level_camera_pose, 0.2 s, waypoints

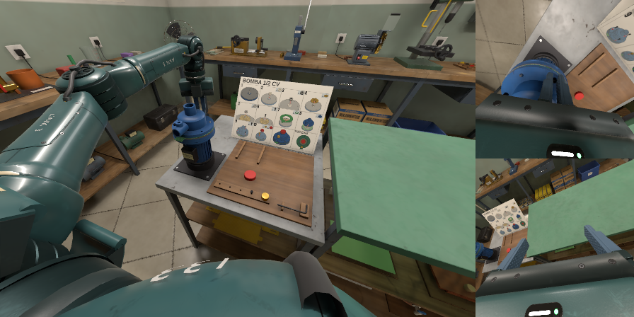R 535 12 -84, 26 50 82, 92 14 -38, 110. L -141 286 578, 0 100 -1, 99 0 12, 9. Base. Head 20 42. Camera 495, 0 68 74, 100 0 0
R634503229526550582592514462110 L465572394500600499599500512009 B500500500 E500500

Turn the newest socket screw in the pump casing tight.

L465572394500600499598500480000 E499500
